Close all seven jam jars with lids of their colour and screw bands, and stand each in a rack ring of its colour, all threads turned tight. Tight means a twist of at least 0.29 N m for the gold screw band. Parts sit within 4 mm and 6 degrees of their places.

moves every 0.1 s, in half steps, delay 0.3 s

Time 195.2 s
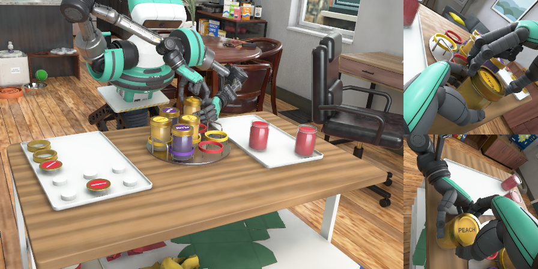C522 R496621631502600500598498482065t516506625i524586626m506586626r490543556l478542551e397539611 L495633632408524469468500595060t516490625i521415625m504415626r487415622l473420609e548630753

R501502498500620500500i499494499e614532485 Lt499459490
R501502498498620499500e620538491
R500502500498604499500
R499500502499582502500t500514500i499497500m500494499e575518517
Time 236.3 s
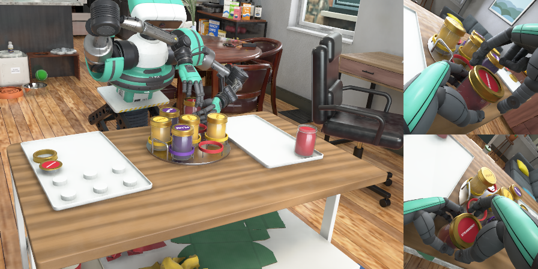C522 R497622631500600499552499414078t515500624i524593626m506593625r490542560l478540554e418549603 L495634632408524469469502595059t515490624i521416626m504416625r488416622l473420609e549629752

R501500498500396500500r500500502
R501498498501402498500r500500502l500500502
R501498498503406499500
R501500498503404499500r500499501l501500501
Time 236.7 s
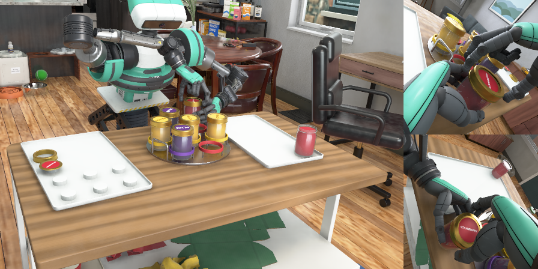C522 R496622631501600499597499477079t515500624i524593626m506593625r490541564l478540557e400561594 L495634632408524469469502595059t515490624i521416626m504416625r488416622l473420609e549629752

R500500500502400501500
R500500500500392500500l501499501
R502500501500386500500e578540493
R502500501500382500500
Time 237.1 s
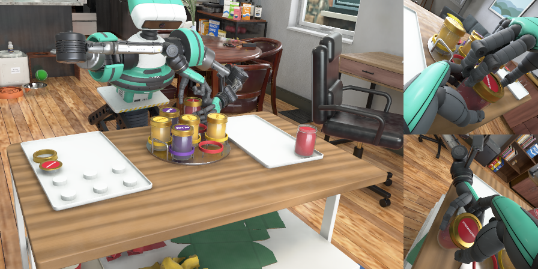C522 R496621631501600500590499543079t515500624i524593626m506593625r490541566l478540559e397573590 L495634632408524469469502595059t515490624i521416626m504416625r488416622l473420609e549629752

R502498504500382500500e602520511
R501500503500382500500 Lr499506499l500501500
R502500501499382502500e611506530
R502502501497382501500
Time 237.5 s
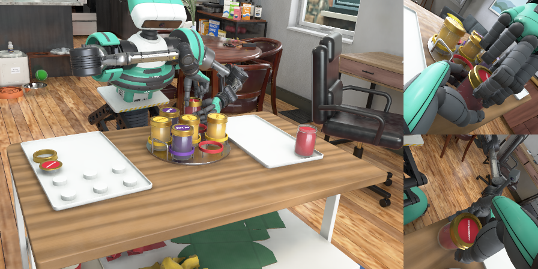C522 R496621631502600501535499594079t515500624i524593626m506593625r490540566l479539560e411582588 L495634632408524469469502595059t515490624i521416626m504416625r488416622l473420609e548629752

R502500501497394501500t500506500i500497500m500496500e587494539
R500500500497424501500t500511500i500491500m500490500
R498500499496456502500t500513500i500489500m500488500e530482519 Ll498500500
R498500499497480501500t499501500i500501500m500500499
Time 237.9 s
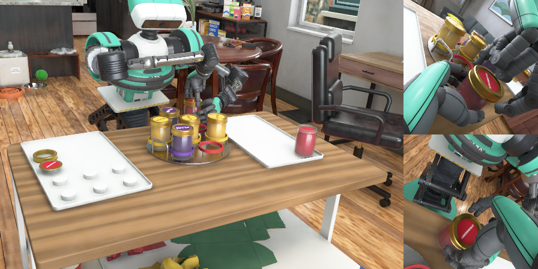C522 R496621631501600503455498589079t515500624i524593626m506593625r490540566l479539560e431584593 L495634632408524469469502595059t515490624i521416626m504416625r487416621l474421609e548629752

R500500500t499507501i500502500m500501500l500501499
Rt499513500i499499500m500498499r500500497l500500497
Rt500518499i499494500m500494499l501500497
Rt500516499r500500497l501500497
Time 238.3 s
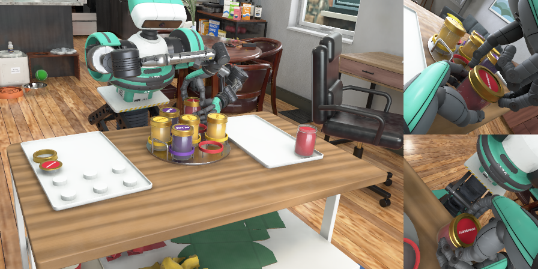C522 R496621631500600502425499566067t516504624i524587626m506586626r490540566l479539560e439582597 L495634632408524469469502595059t515490624i521417626m504416625r487416621l473421609e548629753

Rt500517499i500493500m500492499r500500497l501501497
R499500502500502500500t500519499i500492500m500491499r500500497
R500500500500520500500t500524498i499490500m500489499r500500497l500500498
R500498500500542500500t500525498m500489499r500500497l500500498
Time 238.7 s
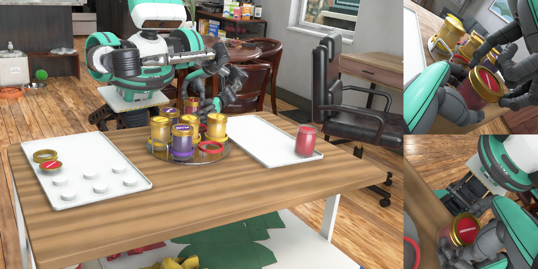C522 R497621631500600502425499566066t516507624i523588626m506587625r490540563l479539556e439582597 L495634632408524469469502595059t515490624i521417626m504416625r487416621l473421609e548629753

R500500500500576500500l500500498e442496472
R500500500500604500500i499490500r500501498l500501498
R498500499500620500500e393492463
R498500499501624498500
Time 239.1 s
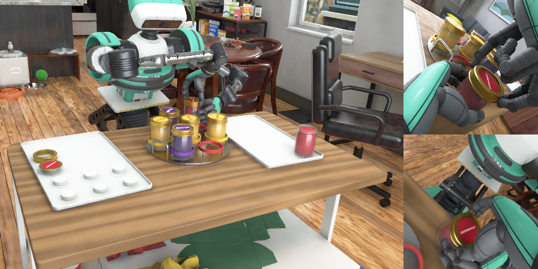C522 R497621631501600502439499579065t515507625i524587626m506587625r490540559l479540553e437583596 L495634632408524470469502595059t515490624i521417626m504416625r487416621l473421609e548629753

R498500499501624498500t502524497r499501499l500501499e384478481
R500500500501624498500
R499500502501618498500
R499500502499610497500t503524497m499488498r500502499e425456509
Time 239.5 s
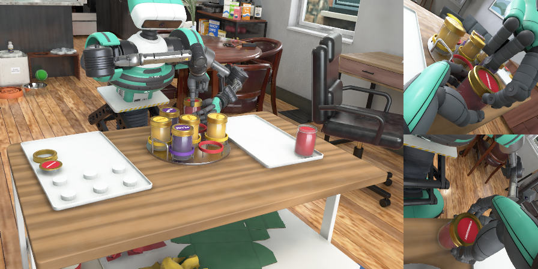C522 R497621631501600501517499599064t515507625i524587626m506587625r491540558l479541552e418581589 L495634632408524470469502595059t515490624i521417626m504416625r487416621l473421609e548629752

R500500500498602499500
R502500501500598500500e471434524
R502500501501594498500
R502500501500594500500
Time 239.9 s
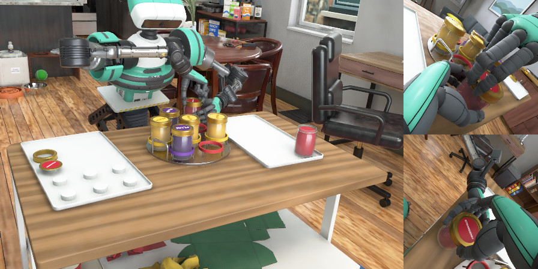C522 R496622631502600500582499557064t515507624i524587626m506587625r490542556l478541551e399575589 L495634632408524470469502595059t515490624i521417626m504416625r487416621l473421609e548629753

R502500501500594500500e532450520
R502500501500598500500
R502500501498604499500
R503500499497602501500 Lm500515496r501506500l498500500
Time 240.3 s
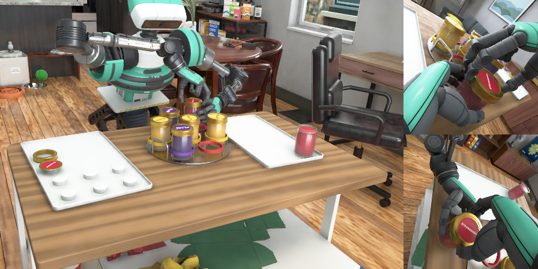C522 R496622631501600500600499494064t516507624i523587626m505587625r490543556l478541551e396563594 L495634632408524470469502595059t515490624i521417626m504416625r487416621l473421609e548629752

R503498499497582501500
R503498499499558502500
R501498498499538502500e538480522
R501498498499528502500
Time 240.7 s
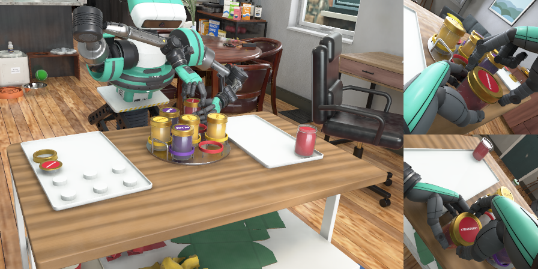C522 R496622631501600499574498433064t516507624i523587626m505587625r490543556l478541551e408553599 L495634632408524470469502595059t515490624i521417626m504416625r487416621l473421609e548629752

R503498499499524502500
R503498499499522502500
R503498499500522500500
R501498498500524500500
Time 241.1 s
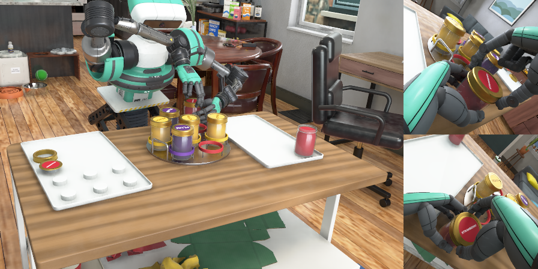C522 R496622631501600499554498416064t516507624i524587626m506587625r490543556l478541551e417549603 L495634632408524470469502595059t515490624i521417626m504416625r487416622l473421609e548629752

R501498498500524500500
R500498500500522500500
R499498497500518500500
R499498497499514502500t508525498
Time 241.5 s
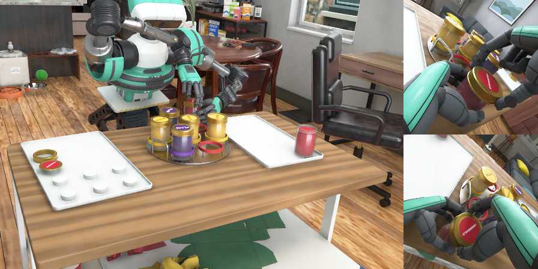C522 R497622631501600499541499409064t513507624i524586626m506587625r490543556l478541551e421548605 L495634632408524470470502595059t515490624i521417626m504416625r487416622l473421609e548629752

R500500500500500500500 L500498500500500500500
Rt510525498
hold
hold
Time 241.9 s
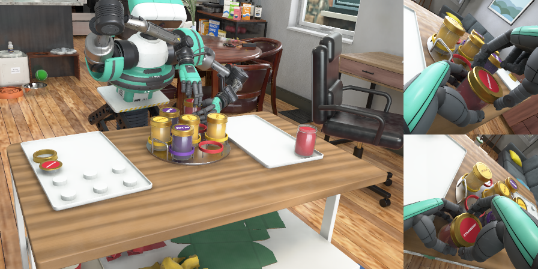C522 R497622632500600499532499405064t511507624i525586626m507587625r490543556l478541551e424547607 L495634632407524471470502595059t515490624i521416626m504416625r487416622l472421609e548629752

hold
Rt509525497i497490499 Lt502462492i500522497m501514497
L500502500t500481498i500511499m500507499r500503500
Lt500501500i499500500m499500500r500499500l500499500
Li500499500m500499500
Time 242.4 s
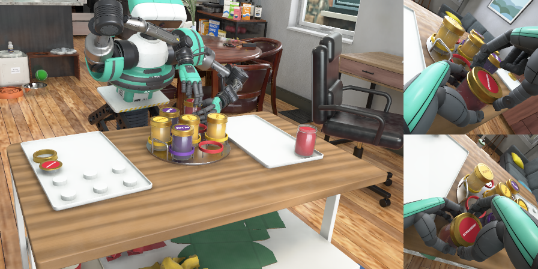C522 R497622632501600499535498406064t513507624i524586626m506587625r490543556l478541551e424548606 L495633632407524472471502596059t514490624i521417626m504415625r487415622l472421609e548629752

Lt500502500i500498500m500498500r500498500l500498500
Lt500501500i500498500m500498500r500498500l499497500
Rt501524498 L500500500t500503500i500497500m500497500r500497500l499497500
Lt501508500i500492500m500493500r500493500l499486498
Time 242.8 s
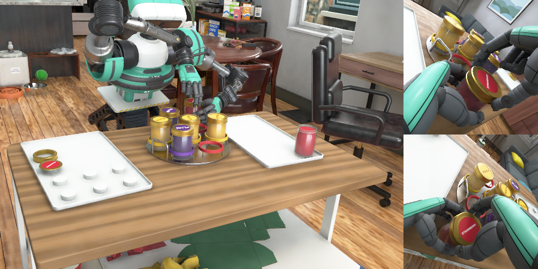C522 R497622632501600499535499406064t519507624i523587625m505586625r490543556l478541551e424548606 L495634632407524471471502596063t514492624i521415626m504414625r487414622l472420609e548630752

Rt497524498i500488500m501489499 Lt501506500r500495500l499486497
Lt501503500i500497500m500497500r500498500l500490497
Lt500502500i500499500m500499500r500498500l501496498
R497496501t497523498 L503496502t500504500i500498500m500498500r500496500l501496498
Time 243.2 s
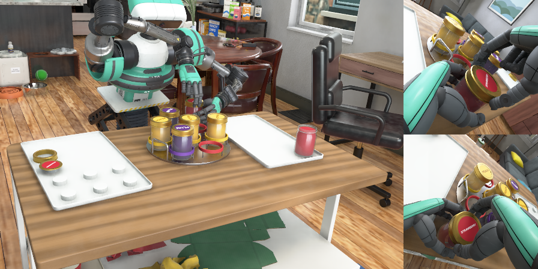C522 R497622631501600499534499406064t521508625i522588625m505586625r490543556l478541551e424548606 L495634632408524471470502595074t514497624i521409626m504408625r487409622l472409608e548629752

R497488501 L511492505l501495497
R500474500 L523486508m500498500l500499500
R501456498 L536480511l500502501
R503440492 L553478506500496500500
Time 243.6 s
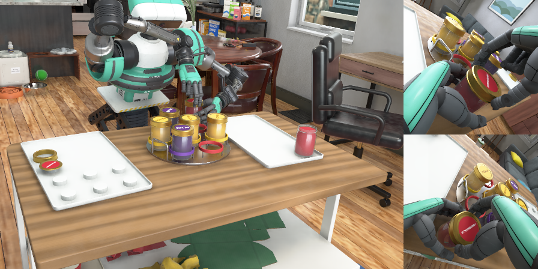C522 R497622632501600499534499406064t519508625i523588625m506587625r490543556l478541551e424548606 L496633632408524470470502595081t515501624i521406626m504406625r487405622l473402605e548629752

R504428479500502500500t499523497e471484505 L569478496500492500500
R509422463500504500500e469486504 L584484480500484500500l500501501
R513418446500506500500e471490501 L594488465499480502500l500502501
R514422433500508500500e474496496 L600492455499476502500l500501501
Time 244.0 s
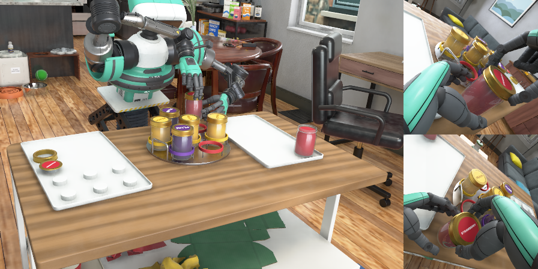C522 R497613630501600499534499406064t517508625i523587625m506587625r490543556l478541551e421546606 L504630633408524469468502595083t515503624i521405626m504404625r487404622l473403606e549627755

R515426424498508499500e479498496 L603494450501474503500l499500500
R517444418498508499500e487504494 L602494448502472501500
R519460410500506500500e494510491 L604494448500472500500t500499500
R520478401500506500500e499514487 L604494448500472500500l500498499
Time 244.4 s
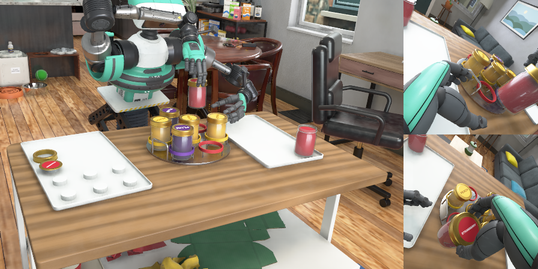C522 R499598619501600500530499405064t516508625i523587625m506587625r490543556l478541551e415544607 L524628625413524456455502589083t515503624i521405626m504404625r487404622l473404606e550627753

R522492395500508500500e504518486 L604494448500472500500
R522496395498508499500e509518487 L602492449500472500500
R522498395498508499500e515520488 L602494448500474500500
R522496395498506499500e519520489 L603494447500472500500
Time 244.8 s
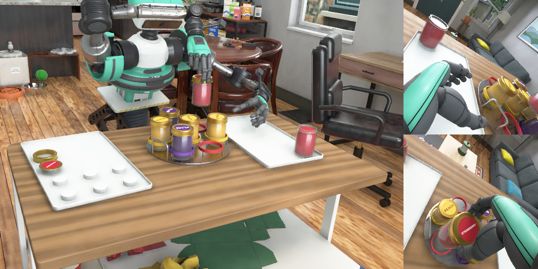C522 R503591601500600500525500403064t516508625i523587625m506587625r490543556l478541551e414546605 L546627614423523441440501580082t515502624i521405626m504404625r487404622l473406607e552627745

R522498395498506499500e527520491 L603494447500472500500
R520504401498506499500e529520492 L603494447500472500500
R520516413498508499500e530524493 L602496449502472501500
R515536436498508499500e523526491 L596494450502472501500
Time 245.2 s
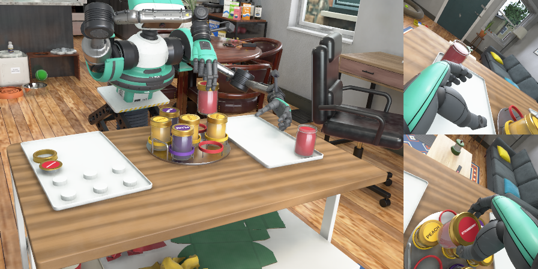C522 R508591579500600500520500402064t516508625i523588625m506587625r490543556l478541551e417550602 L567626602435523428426501567082t515502624i521405626m504404625r487404622l473406607e554627735

R510558459498506499500e516526489 L589494453501474498500
R505566482498504499500e506524487 L571496462501480498500
R502564497e500522488 L549498475500486500500
R501546503e498514492 L527496487500492500500
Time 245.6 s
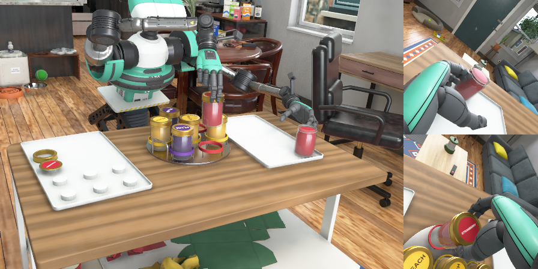C522 R511597562500600500515500401064t516508625i523588625m506587625r490543556l478541551e422555600 L588624591448523417415500553082t515502624i521405626m504404625r487404622l473406607e555625721

R500530504e500508496 L510500495
R499510502
hold
hold
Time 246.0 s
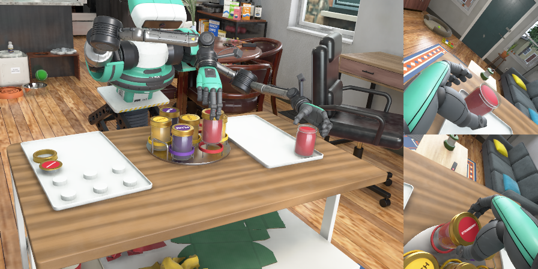C522 R512609561500600500514500401064t516508625i523588625m506587625r490543556l478541551e423559598 L597624586455523414411500546082t515502624i521405626m504404625r487404622l473406607e554623711

hold
hold
hold
hold
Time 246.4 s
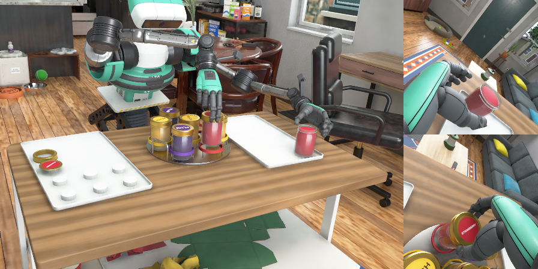C522 R512610561500600500514500401064t516508625i523588625m506587625r490543556l478541551e423560598 L597624586456523413411500546082t515502624i521405626m504404625r487404622l473406607e554622711

R499494502
hold
hold
R499494502500502500500
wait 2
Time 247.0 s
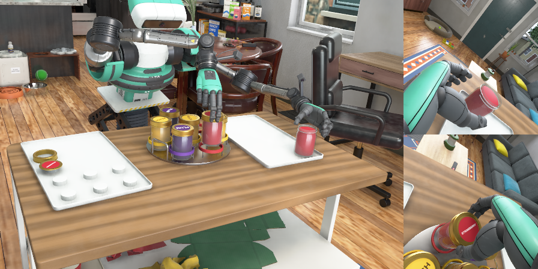C522 R512610561501600500514500401064t516508625i523588625m506587625r490543556l478541551e423560598 L597624586456523413411500546082t515502624i521405626m504404625r487404622l473406607e554622711

hold
hold
R499500502
R501504503502498501500
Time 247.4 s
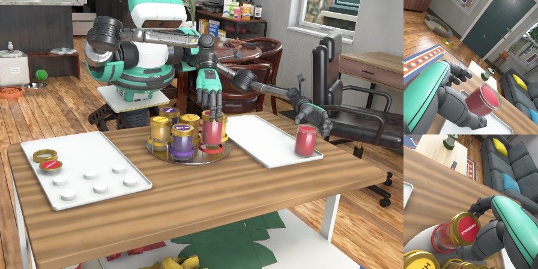C522 R512609561500600500513500401064t516508625i523588625m506587625r490543556l478541551e423560598 L597624586456523413411500546082t515502624i521405626m504404625r487404622l473406607e554622711

R501508503
R502508504502498501500
R501508503
R499508502
R499508502
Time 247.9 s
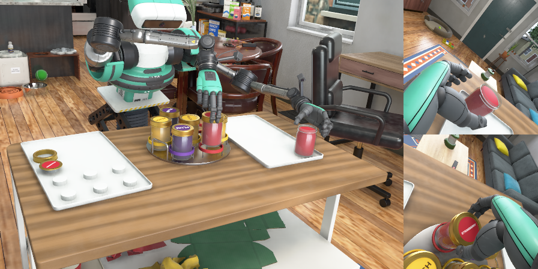C522 R512611561500600501514501401064t516508625i523588625m506587625r490543556l478541551e424560598 L597624586456523413411500546082t515502624i521405626m504404625r487404622l473406607e554622711

R499508502
R499508502
R499508502
R499508502
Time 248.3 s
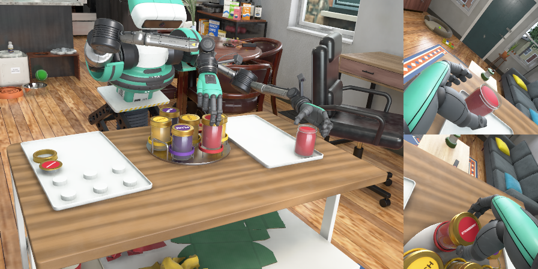C522 R512613561500600501514501401064t516508625i523588625m506587625r490543556l478541551e424561597 L597624586456523413411500546082t515502624i521405626m504404625r487404622l473406607e554622711

R499508502
R499508502
R499508502
R499508502
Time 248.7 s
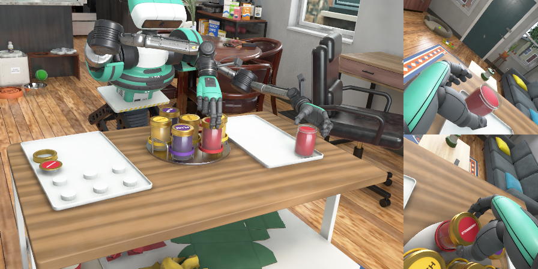C522 R512616561500600501514501401064t516508625i523588625m506587625r490543556l478541551e424562597 L597624586456523413411500546082t515502624i521405626m504404625r487404622l473406607e554622711

R497508501
R498508499
R500508500
hold
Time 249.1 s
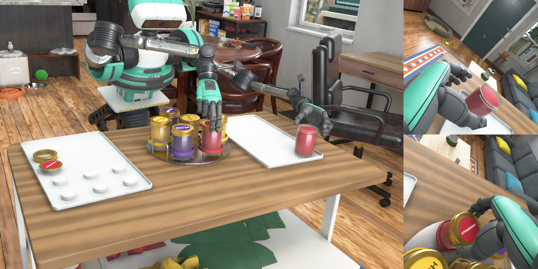C522 R512618561500600501514501401064t516508625i523588625m506587625r490543556l478541551e424563596 L597624586456523413411500546082t515502624i521405626m504404625r487404622l473406607e554622711

hold
hold
R499502502t499512499i500494500m501494499
Rt500501500i500500501m500499500
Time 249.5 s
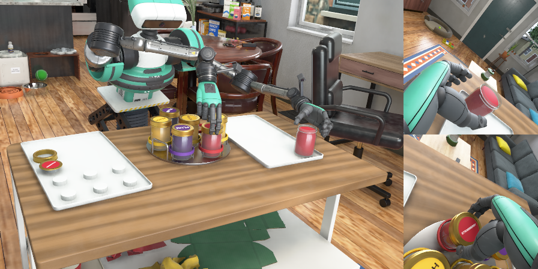C522 R512620561500600501514501401064t516508625i523588625m506587625r490543556l478541551e424564596 L597624586456523413411500546082t515502624i521405626m504404625r487404622l473406607e554622711

Rt500499500i500501500m500501500
Rt500499500i500501500m500501500
Rt500498500i500502499m500502500
Rt500498500i500503500m500503500
Rt500494500i500506500m500506500r500499502l500499501
Ri500503500m500504500r500498506l500498505
Rr500500505
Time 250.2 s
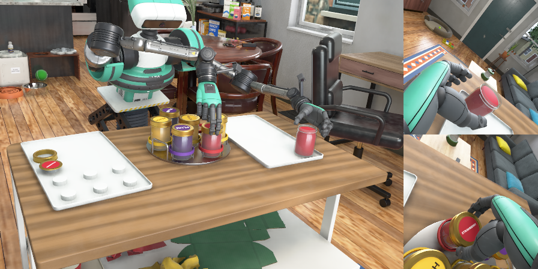C522 R512621561500600501514501401069t515505624i524590625m506589625r490543556l478541551e424564596 L597624586456523413411500546082t515502624i521405626m504404625r487404622l473406607e554622711

Rr500499503l500499503
Rr500500502l501500502
Rr500500502
Rr500500502l501500502
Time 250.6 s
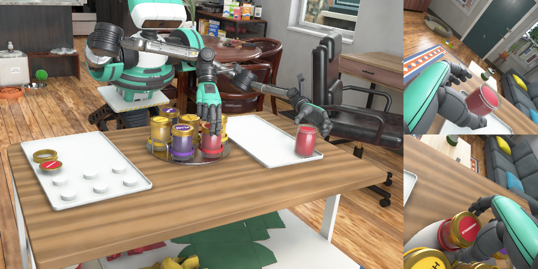C522 R512621561500600501514501401079t515500624i524594625m506594625r490541561l478539555e424564596 L597624586456523413411500546082t515502624i521405626m504404625r487404622l473406607e554622711

Rr500500502l500500502
Rr500500502
Rr500500502l500500502
hold
Rr500499501
R498500499
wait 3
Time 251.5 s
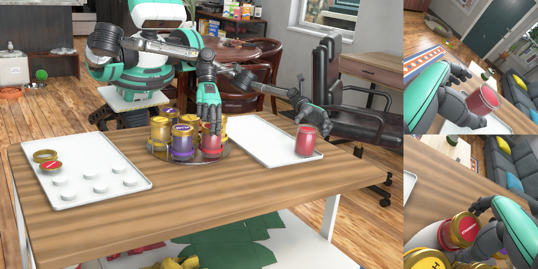C522 R512621561500600501514501401079t515499624i524594625m506594625r490541566l479539560e424564596 L597624586456523413411500546082t515502624i521405626m504404625r487404622l473406607e554622711

R500490500 L495502492
R496482500t500503500i500497500m500497500 L491508480
R480470494500502500500t500504500i500498500m500498500e479482503 L484518466
R456468486t500511501i500494501m500495500r500500498l500500498 L480526457
R426470474500504500500t499502500i500498500m500499500r499500500l501500500 L477530454
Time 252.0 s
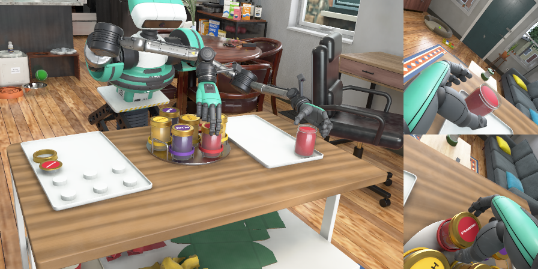C522 R512620561500600501514501401079t515499624i524594625m506594625r490540566l479539560e424564596 L597624585456523413411500546082t515502624i521405626m504404625r487404622l473406607e554622711

R401476465500506500500t499499500r500500501 L477528457
R385482460500508500500i500502499r500500501l500500501e399496490 L483520470501500498500
R378486460500508500500i500501500e396502496 L489512484t500497500i500501500m500503500r500502500l499504501
R375492461500508500500e393510501 Lt500491500i500507500m500508500r500508500l499509502
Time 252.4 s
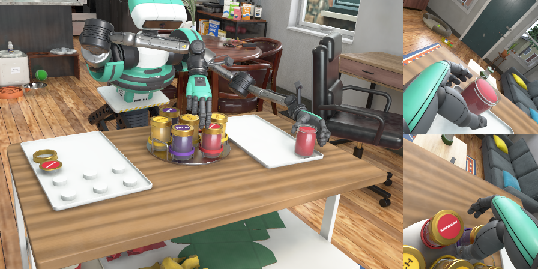C522 R502614558500600501512501401068t515506625i524589626m506590625r490540565l479539559e416561595 L593630577456523413411500546082t515502624i521405626m504404625r487404622l473406607e551624703

R377498459499508502500 L500504500t500488500i500510500m500512500r500511500l499513501
R378506458501508503500 Lt500488500i500510500m500512500r500511500l500509500
R379514459502508501500e405552508 Lt500489500i500510500m500512500r500512500
R378524460500508500500 Lt500499500i500498500m500500499r500504500l499496499
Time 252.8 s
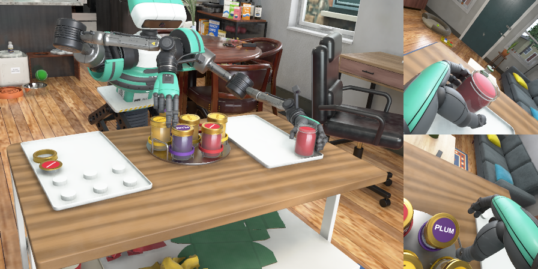C522 R477612550501600500507500400072t515503625i524590625m506591625r490540566l478539560e394562594 L591632573456523413411501546072t515496624i521409626m504410625r487409622l473414610e548624699

R378530460500508500500 Lt501483499i500504500m500502499r500501500
R380532461499508502500 Lt502466495i499510499m500505499r501502499
R381532460499508502500 Lt503457490i499519497m500509498r501503499l500499500
R381534460499508502500 Lt502460491m500511499r501505499l501501500
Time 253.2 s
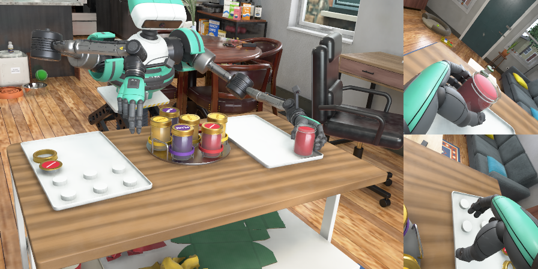C522 R453615541501600500501500400072t515503625i524590625m506591625r490540566l478539560e374572596 L591632573456524414411501546064t515494624i521415626m504416625r487417622l473419609e548624699

R381534460500508500500 Lt501459490i500522497m501514498l501504500
R381534460500508500500 Li500523497m501515498l500502500
R383532461500508500500 Lt501459489
R389530462499508502500 Li499522497m500514498
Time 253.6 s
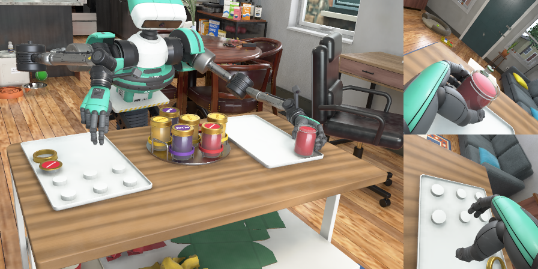C522 R428622533501600500496500400072t515503625i524590626m506591625r490540566l478539560e359583602 L591632573456524413411501546060t516489625i521415625m504414625r487416621l473417609e548624699

R402526468499506502500
R425520476499504502500
R451512483500504500500
R477506492
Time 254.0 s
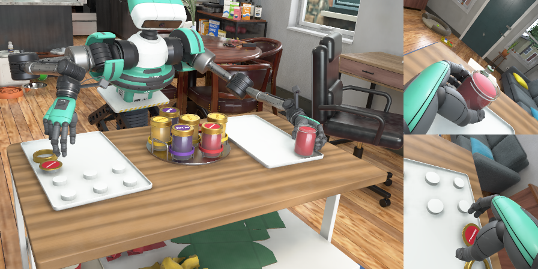C522 R405629525501600500490500400072t515503625i524590625m506591625r490540566l478539560e349593610 L591632573456524413411501546059t516490625i521416625m504415625r488416621l473419609e548624699

hold
hold
hold
hold
